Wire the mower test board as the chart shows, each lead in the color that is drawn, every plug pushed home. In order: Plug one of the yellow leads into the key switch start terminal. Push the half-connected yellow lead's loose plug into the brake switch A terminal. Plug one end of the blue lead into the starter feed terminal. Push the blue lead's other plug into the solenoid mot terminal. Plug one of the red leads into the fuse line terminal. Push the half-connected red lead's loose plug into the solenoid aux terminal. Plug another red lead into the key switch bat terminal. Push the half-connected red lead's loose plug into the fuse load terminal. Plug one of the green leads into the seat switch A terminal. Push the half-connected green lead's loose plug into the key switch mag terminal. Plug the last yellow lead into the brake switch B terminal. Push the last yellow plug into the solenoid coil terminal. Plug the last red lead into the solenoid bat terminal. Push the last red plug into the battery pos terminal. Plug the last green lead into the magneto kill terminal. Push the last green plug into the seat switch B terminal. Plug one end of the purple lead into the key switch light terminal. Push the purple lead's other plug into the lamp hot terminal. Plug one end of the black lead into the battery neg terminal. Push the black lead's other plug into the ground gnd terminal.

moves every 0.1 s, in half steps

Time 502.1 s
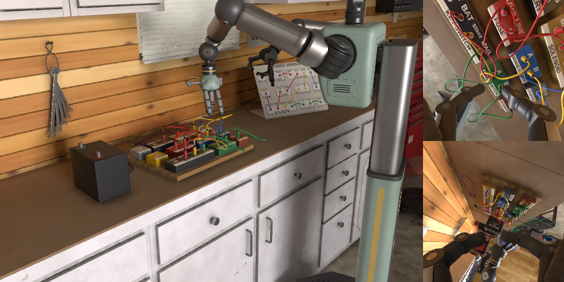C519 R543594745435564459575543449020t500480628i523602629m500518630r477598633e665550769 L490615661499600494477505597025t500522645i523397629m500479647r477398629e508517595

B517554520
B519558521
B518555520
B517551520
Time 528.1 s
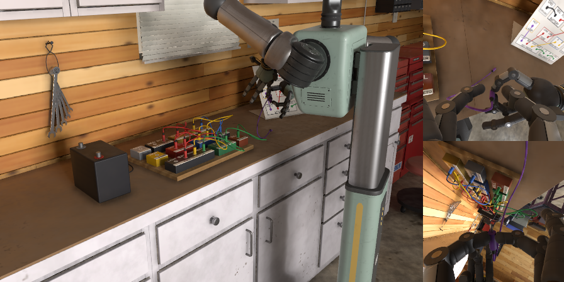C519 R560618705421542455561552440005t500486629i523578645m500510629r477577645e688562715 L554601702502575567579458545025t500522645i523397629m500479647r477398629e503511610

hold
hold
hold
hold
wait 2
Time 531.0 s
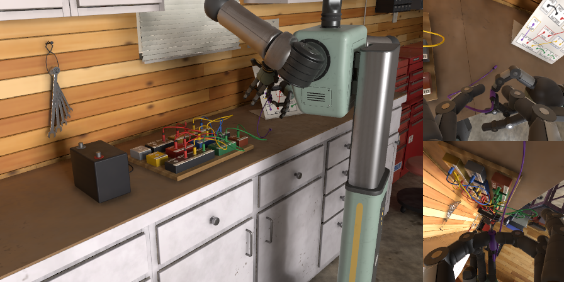C519 R561618705421542455561552440005t500486629i523578645m500510629r477578645e688562715 L556604703502574567579457545025t500522645i523397629m500479647r477398629e503513612

L520532496
Rt500507496m500487491 L519532494502502499500
L517528493
L514520492t500498500m500502500r500499500
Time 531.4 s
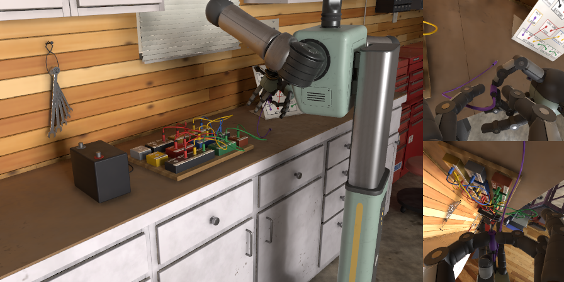C519 R561618705421542455561552440005t500486629i523578645m500510629r477577645e688562715 L560611702503574568579457544025t500522645i523397629m500479647r477398629e504517616

L510510492t500498499m500503499
L506506493t500493498i500503503m500511497r500503503
Lt500499500i500500501m500501500r500501501
Lt500495499i500502502m500507498r500501501
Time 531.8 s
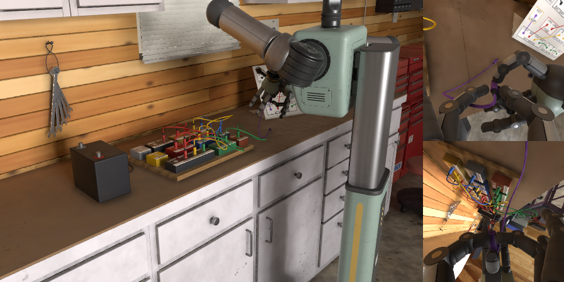C519 R561618705421542455561552440005t500486629i523578645m500510629r477578645e688562715 L561612702503574568579457544015t500518644i523398630m500485645r477398630e504518617

R501498497 L501498497t500501501i500499499m500498502r500499499
Lt500497501i500499499m500502501
Lt500497501m500502502
Lt500496500m500504500
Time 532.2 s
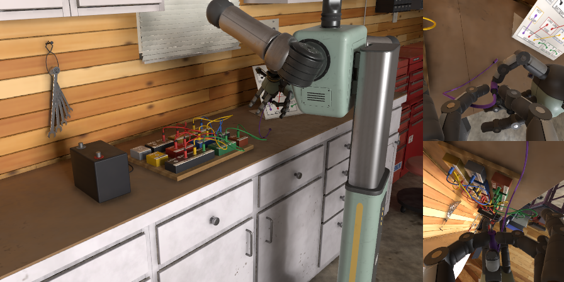C519 R561618705421542455561552440005t500486629i523578645m500510629r477577645e688562715 L561612702503574568579457544011t500516645i523399630m500487647r477399631e504518617

Lt500495500m500505500
Lt500500499m500506500
Lt500494498i500499499m500510496
Lt500484493i500502502m500524488r500501501
Lt500475487i500505504m500535477r500504504
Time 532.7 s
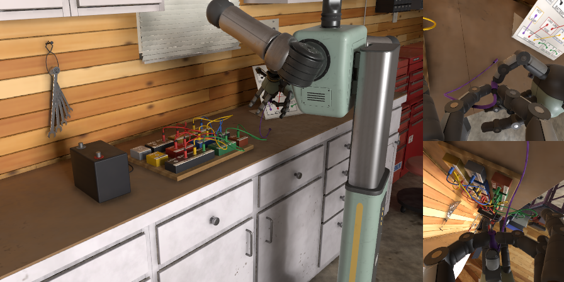C519 R561618705421542455561552440005t500486629i523578645m500510629r477578645e688562715 L561612702503574568579457544007t500515645i523400631m500490647r477400631e504518617

Lt500474487i500507506m500535477r500507506
Li500507506r500508506
Li500506505r500506505
Li500505504r500506504
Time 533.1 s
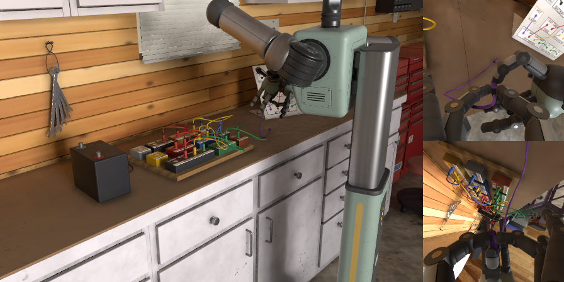C519 R561618705421542455561552440005t500486629i523578645m500510629r477578645e688562715 L561612702503574568579457544005t500513644i523407637m500490646r477408638e505518617

hold
hold
hold
hold
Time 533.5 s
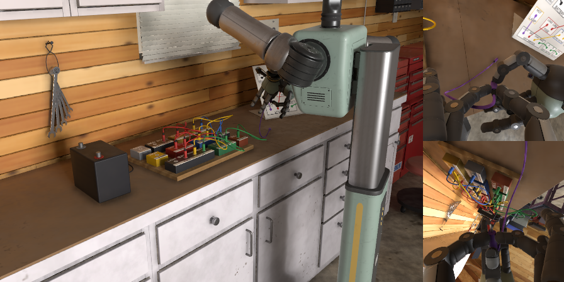C519 R561618705421542455561552440005t500486629i523578645m500510629r477577645e688562715 L561612702503574568579457544005t500513644i523412640m500490646r477416643e505518617

hold
hold
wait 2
Rt500505498m500491494
Rt500501499m500497498
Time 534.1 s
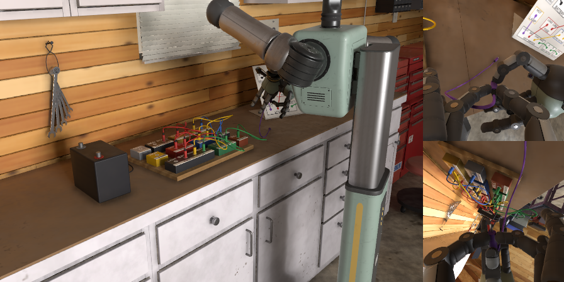C519 R561618705421542455561552440005t500486629i523578645m500510629r477578645e688562715 L561612702503574568579457544005t500513644i523412641m500490646r477416643e505518617

Rt500499500m500501500
hold
Rt500499500m500501500
Rt500498500m500501500
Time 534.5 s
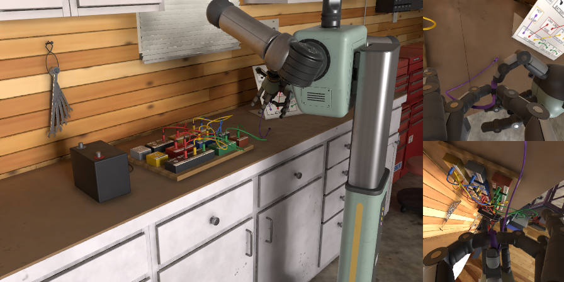C519 R561618705421542455561552440007t500486629i523578645m500511629r477577645e688562715 L561612702503574568579457544005t500513644i523412641m500490647r477416643e504519617

Rt500496500m500503500
Rt500494500i500509495m500505501r500509495
Rt500496500i500514492m500505501r500516491
Ri500514492m500504501r500519488
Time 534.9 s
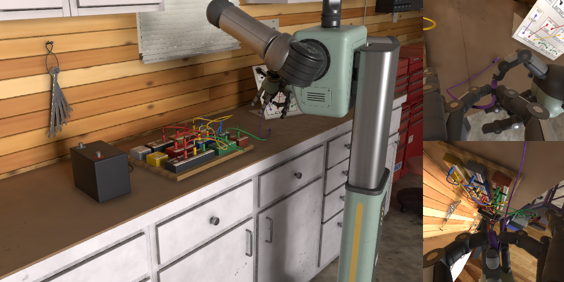C519 R561618705421542455561552440016t500481629i523585641m500515629r477585642e688562715 L561612702503574568579457544005t500513644i523412641m500490647r477416643e504518617

Ri500512492m500503501r500516490
Ri500510493r500510492
Ri500508494r500506495
Ri500506496r500504497
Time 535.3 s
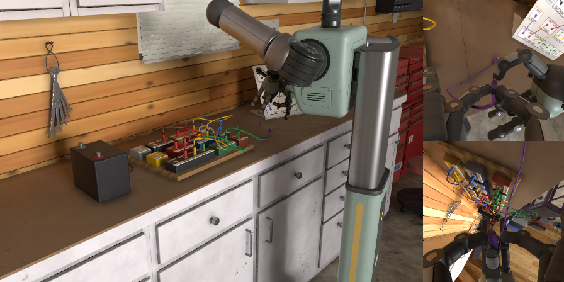C519 R561618705421542455561552440019t500480629i523598633m500517630r477600631e688562715 L561612702503574568579457544005t500513644i523412641m500490647r477416643e504518617

Ri500504497
R506496500
R512492504i500501499
R523484508e515504479
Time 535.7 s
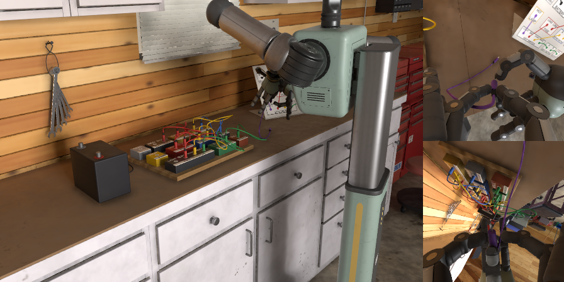C519 R562618706421542455561552440020t500480629i523602630m500518630r477603629e689562714 L561612702503574568579457544005t500513644i523412641m500490647r477416643e504518617

R529478514499500498500e519502473
R534480521493504492500e516498476 Le505496502
R533486528481510486500i500502498
R524498531470520475500
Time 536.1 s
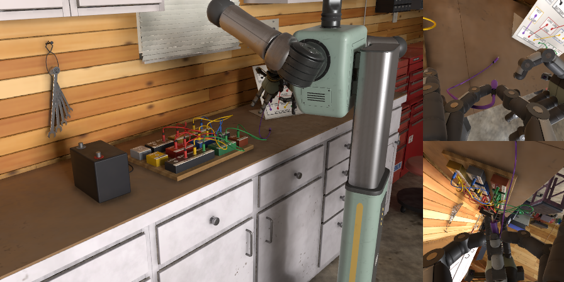C519 R569614711422543456562544435020t500480629i523601631m500518630r477603629e693562708 L561612702503574568579457544005t500513644i523412641m500490647r477416643e505518617

R514516533460526466500
R506528536452532461500e484502524
R500534537448536458500e479506528
R499536535450538456500e476502531
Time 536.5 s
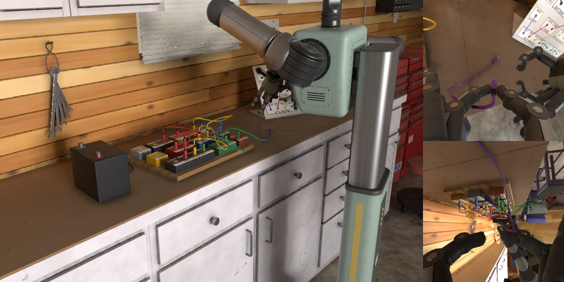C519 R570620719425550457550501413020t500480629i523601631m500518630r477603629e690562712 L561612702503574568579457544005t500513644i523412641m500490647r477416643e505518617

R500538537451540455500e474500532
R499538535451544455500
R499536535455546454500
R499536535457548453500
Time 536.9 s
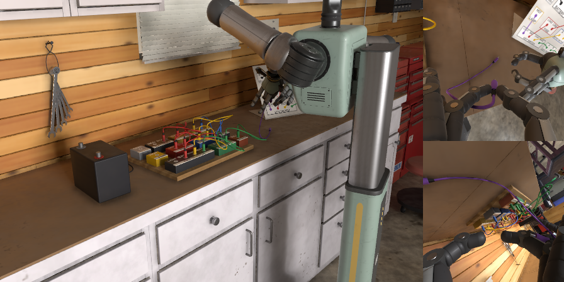C519 R570629728431560460513456411020t500480629i523601631m500518630r477603629e684562719 L561612702503574568579457544005t500513644i523412641m500490647r477416643e505518617

R499536535462550455500
R500536532466554453500e472500531
R500534532470556452500e466500533
R498532533474558452500e463496532
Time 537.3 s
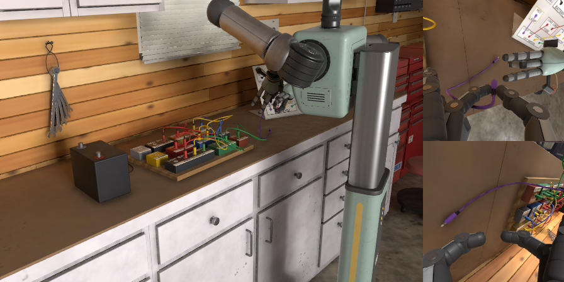C519 R570638736441574468461439431020t500480629i523601631m500518630r477603629e678561726 L561612702503574568579457544005t500513644i523412641m500490647r477416643e505518617

R498532531479558454500
R499534529485562452500
R497530529491562452500
R496528528498562453500
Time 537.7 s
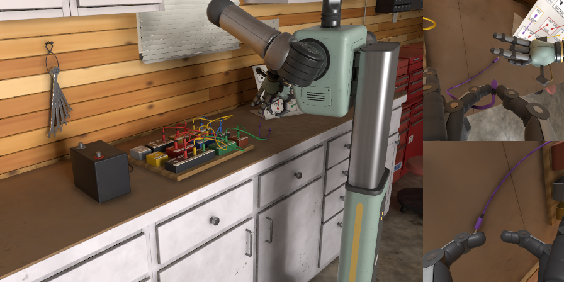C519 R570645744458589482417455467020t500480629i523601631m500518630r477603629e668558734 L561612702503574568579457544005t500513644i523412641m500490647r477416643e505518617

R497528525503562455500
R496524523506558461500
R497520519509548468500
R498514512508534477500
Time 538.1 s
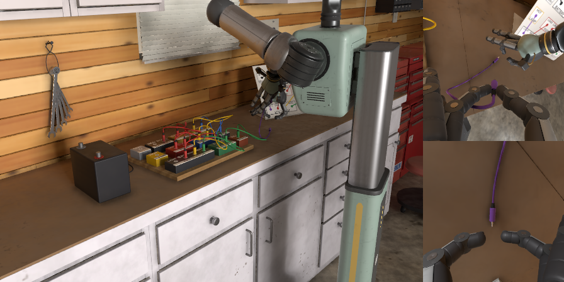C519 R570652750482598498402482505020t500480629i523601631m500518630r477603629e651555743 L561612702503574568579457544005t500513644i523412641m500490647r477416643e505518617

R500508504505522485500
hold
R502498499502502499500
hold
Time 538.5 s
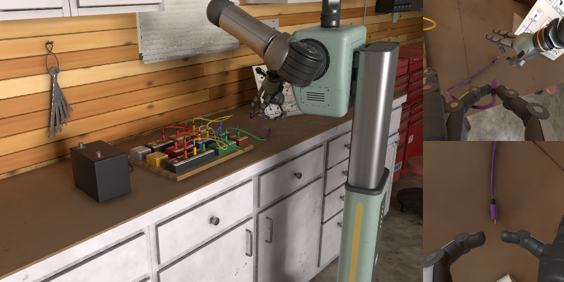C519 R570653751489599502402488515020t500480629i523601631m500518630r477603629e646554745 L561612702503574568579457544005t500513644i523412641m500490647r477416643e505518617

hold
R498504494
R495514493
R494524491
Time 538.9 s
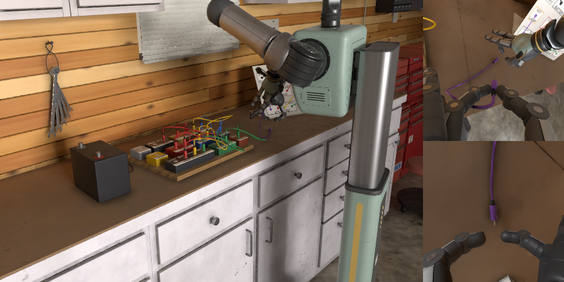C519 R569655751488599502402488515020t500480629i523601631m500518630r477603629e645554745 L561612702503574568579457544005t500513644i523412641m500490647r477416643e505518617

R494532490
R492536490
R493536492
R495528493e477500507
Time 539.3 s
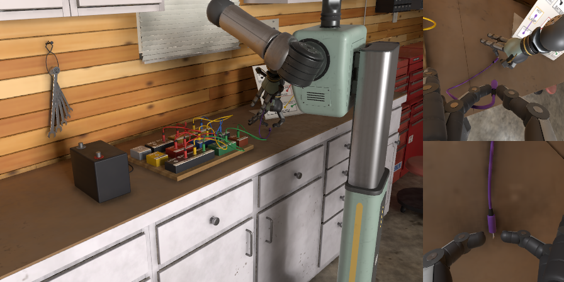C519 R567663750489599502402489515020t500480629i523601631m500518630r477603629e641556746 L561612702503574568579457544005t500513644i523412641m500490647r477416643e505518617

R498518494t500502500i500502498m500499500
R499510498m500498499
R503506497t500504498i500499500m500494497r500498502
Rt500500501i500502498m500499500r500500499
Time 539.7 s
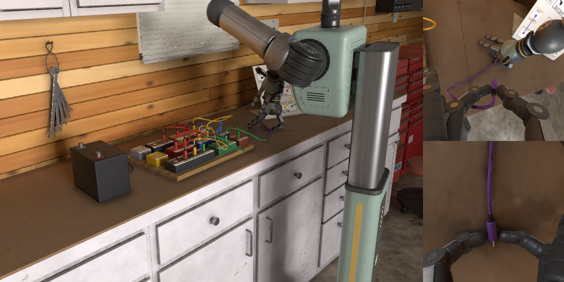C519 R567666749489599502402488515016t500482628i523600632m500516629r477602629e639555747 L561612702503574568579457544005t500513644i523412641m500490647r477416643e505518617

R501500497t500502499i500502498m500497499r500499501
Rt500504499i500501500m500493498r500497503
Rt500508497i500497502m500488494r500495504
Rt500508497i500494504m500488494r500493506
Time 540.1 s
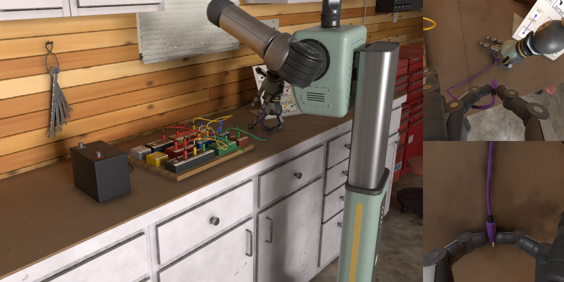C519 R567666749488599502402488515007t500485627i523597634m500510628r477598633e639555747 L561612702503574568579457544005t500513644i523412641m500490647r477416643e505518617

Rt500508497i500494505r500494505
Ri500493504m500490495r500493505
Rt500508497i500493504m500489494
Ri500493504m500488494
